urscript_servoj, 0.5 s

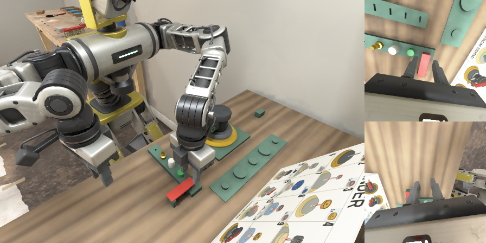R joints 99 74 -84 126 -80 99 -41, 337 -286 931, 0 0 -100, -100 -8 0, 27. L joints 99 -10 -106 63 106 -79 -31, 450 -111 850, -1 0 -100, 98 -19 -1, 37. Torso joints 318. Base. Camera 639 -371 1289, -50 60 -63, 78 63 -1
servoj([1.7192, 1.2858, -1.4746, 2.2005, -1.3932, 1.7330, -0.7175]) # right
rq_move(192) # right
servoj([1.7201, -0.1790, -1.8459, 1.0928, 1.8521, -1.3747, -0.5368]) # left
rq_move(168) # left
set_torso([0.318])
set_base([0.000, 0.000, 0.0000])

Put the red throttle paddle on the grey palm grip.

servoj([1.6806, -0.1897, -1.8680, 1.0816, 1.8175, -1.3421, -0.5234]) # left
